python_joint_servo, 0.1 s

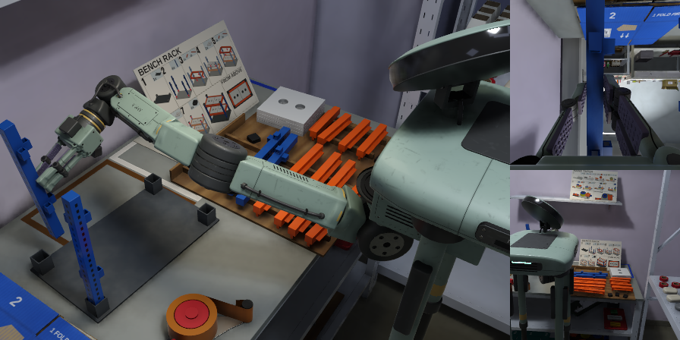R joints -34 114 113 58 122 100 80, 890 306 256, 6 91 -41, -100 6 -1, 24. Torso joints 618. Base. Camera 2 837 1043, 42 -65 -63, -83 -55 2
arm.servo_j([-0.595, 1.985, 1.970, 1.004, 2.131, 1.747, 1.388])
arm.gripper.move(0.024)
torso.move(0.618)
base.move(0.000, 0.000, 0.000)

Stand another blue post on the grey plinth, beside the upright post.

arm.servo_j([-0.597, 1.974, 2.036, 0.994, 2.206, 1.712, 1.379])
arm.gripper.move(0.014)
